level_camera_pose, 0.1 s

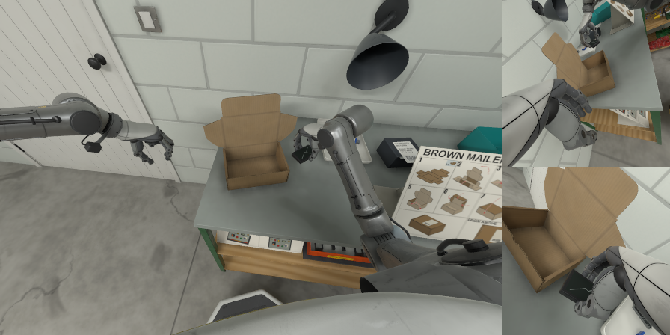R 197 535 503, 1 100 1, -52 0 85, 46, tips 13 19 134, 25 82 136, 7 82 135, -11 46 61. L -298 478 424, 0 100 0, -87 0 -50, 34, tips 14 -25 134, 25 -76 136, 7 -76 135, -11 -43 72. Base. Head -13 51. Camera 1442, 0 78 63, 100 0 0
R549634376501600501448500585046t500500500i500500500m500500500r500500500 L426619356500600500413500450034t500500500i500500500m500500500r500500500 B500500500 E500500

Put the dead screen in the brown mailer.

R536634377500600500434500575032t502525494i499487498m499488497 Lm500501500r500500501
